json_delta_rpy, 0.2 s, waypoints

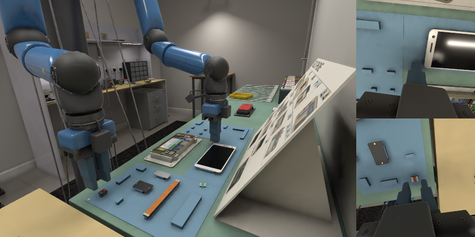R 330 -275 40, 0 0 -100, 0 -100 0, 23. L 467 80 20, 0 0 -100, -10 -99 0, 0. Base. Camera 666 -489 282, -49 82 -30, 86 50 -4

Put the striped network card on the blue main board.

{"right": {"position": {"x": 0.4, "y": -0.2, "z": 0.4}, "rotation": {"roll": -0.1, "pitch": 0.2, "yaw": -0.3}}, "left": {"position": {"x": -8.3, "y": -0.2, "z": 16.5}, "rotation": {"roll": 0.0, "pitch": -0.2, "yaw": 0.1}, "grip": 0.21}, "base": {"forward": 0.2, "left": 0.1, "turn_left": 0.0}}
